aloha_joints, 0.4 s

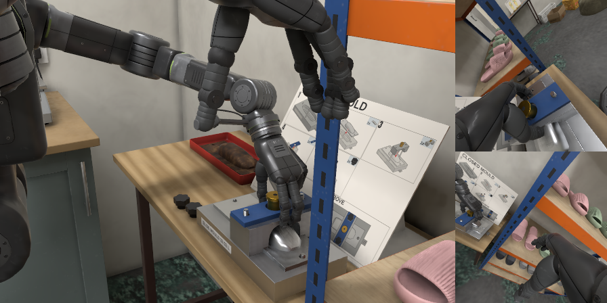R joints 102 109 -62 137 -82 87 -150, 253 -391 406, 0 0 -100, 100 0 0, 96, tips 15 -12 123, 21 106 124, 4 106 125, -13 107 122, -28 104 102. L joints 69 17 -89 81 85 -48 -26, 450 -68 97, 1 1 -100, -10 100 1, 63, tips 15 -8 125, 24 -86 126, 6 -86 125, -10 -43 56, -22 -42 51. Torso joints 378. Base. Camera 62 -744 524, 37 85 -37, 92 -40 -1
[1.201, 0.294, -1.550, 1.408, 1.487, -0.835, -0.456, 0.66, 0.015, -0.008, 0.125, 0.024, -0.086, 0.126, 0.006, -0.086, 0.125, -0.010, -0.043, 0.056, -0.022, -0.042, 0.051, 1.775, 1.897, -1.079, 2.398, -1.430, 1.515, -2.610, 1.00, 0.015, -0.012, 0.123, 0.021, 0.106, 0.124, 0.004, 0.106, 0.125, -0.013, 0.107, 0.122, -0.028, 0.104, 0.102, 0.378, 0.000, 0.000, 0.000]

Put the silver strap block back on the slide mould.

[1.203, 0.295, -1.550, 1.412, 1.486, -0.839, -0.452, 0.70, 0.016, -0.005, 0.125, 0.024, -0.089, 0.126, 0.006, -0.089, 0.125, -0.010, -0.043, 0.056, -0.021, -0.041, 0.051, 1.775, 1.898, -1.080, 2.398, -1.430, 1.515, -2.611, 1.00, 0.015, -0.012, 0.123, 0.021, 0.106, 0.124, 0.004, 0.106, 0.125, -0.013, 0.107, 0.122, -0.028, 0.104, 0.102, 0.378, 0.000, 0.000, 0.000]
